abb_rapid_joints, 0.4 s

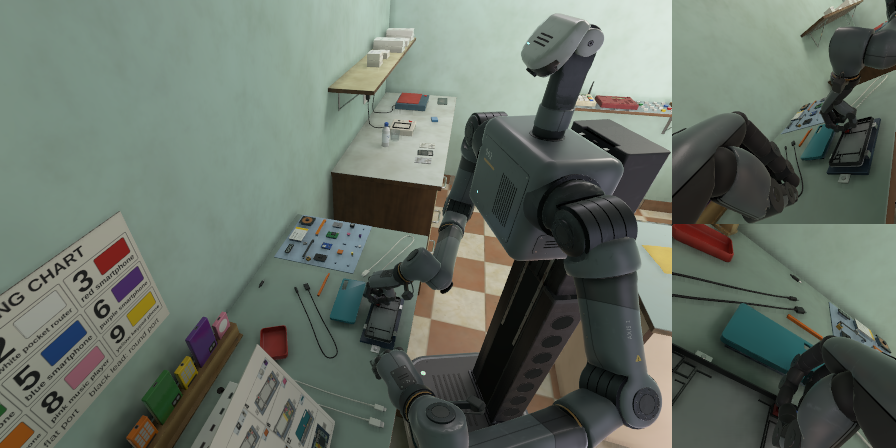R joints 0 13 -62 105 -32 -95 92, 382 -24 845, 2 0 -100, 85 -52 1, 0, tips 17 40 106, 24 51 108, 6 43 75, -13 40 66. L joints -12 37 14 95 -79 85 99, 406 284 981, 8 -43 -90, -34 84 -43, 0, tips 16 -41 123, 24 -52 125, 6 -50 124, -13 -52 121. Torso joints 757. Base. Camera 530 687 1687, -3 -80 -60, -100 6 -3
T_ROB_R: MoveAbsJ [0.0,13.3,-62.3,104.6,-31.5,-94.7,92.2], vmax, fine, tool0;
T_ROB_R: g_MoveTo 0.0;
T_ROB_R: Set_thumb [17.1,40.3,106.5];
T_ROB_R: Set_index [24.3,51.5,108.4];
T_ROB_R: Set_middle [5.6,43.5,74.8];
T_ROB_R: Set_ring [-13.1,40.5,66.3];
T_ROB_L: MoveAbsJ [-11.9,36.5,14.0,94.9,-79.5,85.4,98.8], vmax, fine, tool0;
T_ROB_L: g_MoveTo 0.0;
T_ROB_L: Set_thumb [16.4,-41.1,122.9];
T_ROB_L: Set_index [23.9,-52.1,125.1];
T_ROB_L: Set_middle [5.6,-50.5,124.4];
T_ROB_L: Set_ring [-13.0,-51.6,121.1];
Set_torso [757.1];
Set_base [0.0,0.0,0.0];

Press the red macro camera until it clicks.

T_ROB_R: MoveAbsJ [0.4,13.8,-62.5,105.9,-30.8,-96.2,91.6], vmax, fine, tool0;
T_ROB_R: Set_thumb [18.1,44.0,105.1];
T_ROB_R: Set_index [24.3,45.4,105.9];
T_ROB_R: Set_middle [5.6,43.5,71.8];
T_ROB_R: Set_ring [-13.1,40.5,63.3];
T_ROB_L: MoveAbsJ [-12.0,36.6,14.1,95.2,-79.4,85.4,99.0], vmax, fine, tool0;
T_ROB_L: g_MoveTo 0.2;
T_ROB_L: Set_thumb [16.4,-43.1,121.8];
T_ROB_L: Set_index [23.9,-50.0,124.8];
T_ROB_L: Set_middle [5.6,-49.8,124.1];
T_ROB_L: Set_ring [-13.5,-51.8,121.1];
Set_torso [756.0];
Set_base [-0.1,0.0,0.0];
